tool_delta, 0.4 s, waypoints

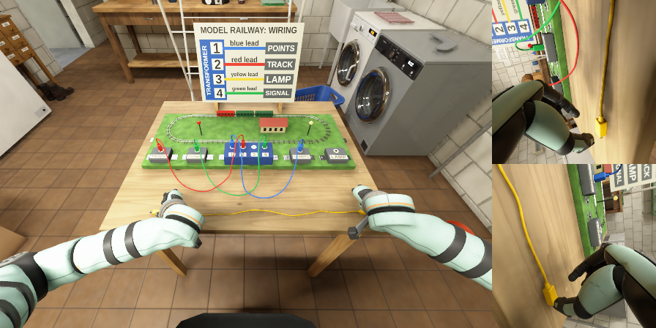R 339 508 287, 49 87 7, -13 0 99, 17, tips 13 19 104, 13 60 105, 5 37 62. L -241 509 283, -75 65 9, -12 0 -99, 16, tips 13 -19 104, 13 -60 105, 6 -36 62. Base. Head 0 40. Camera 550, 0 75 66, 100 0 0

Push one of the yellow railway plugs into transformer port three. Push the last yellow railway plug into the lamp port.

R500500499500500500499t500500500i500500500m500500500 L500500502500501500501t500500500i500501500m500500499 B500500500 E503500
